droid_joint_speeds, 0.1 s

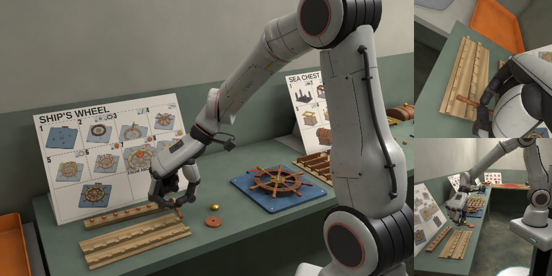R joints 35 13 118 34 58 -124, 523 -159 49, 0 0 -100, 77 64 0, 0, tips 24 54 154, 26 78 156, 9 63 90, -14 58 81, -31 59 73. Torso joints 508. Base. Camera 81 583 603, 39 -84 -38, -91 -42 -1

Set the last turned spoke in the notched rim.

[0.04, -0.55, 0.43, 0.49, -1.07, 1.52, 1.00, 0.000, 0.000, 0.000, 0.000, 0.000, 0.000, 0.000, 0.000, 0.000, 0.000, 0.000, 0.000, 0.000, 0.000, 0.000, 0.000, 0.000, 0.000, 0.00]
